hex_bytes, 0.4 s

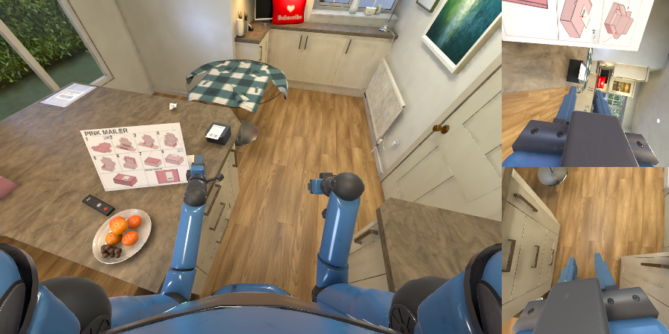R 251 589 370, 0 85 53, 100 0 0, 35. L -224 613 518, -13 24 96, 7 -96 26, 34. Base. Head 0 52. Camera 1686, 0 78 62, 100 0 0

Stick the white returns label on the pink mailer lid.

800800800800800800A09800800800800800800A4AAE6715806800800
